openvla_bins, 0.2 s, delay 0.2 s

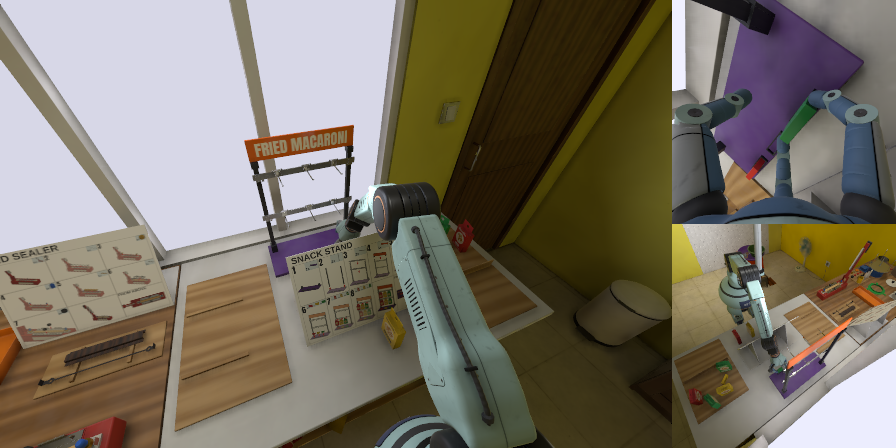R 23 71 1020, -25 43 87, 31 89 -35, 71, tips 0 -49 147, 36 19 147, -36 20 147. Base. Camera 1578, 0 -75 -66

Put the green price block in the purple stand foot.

129 130 130 128 128 128 101 128 128 128 128 128 128 128 128 128 128 128 128
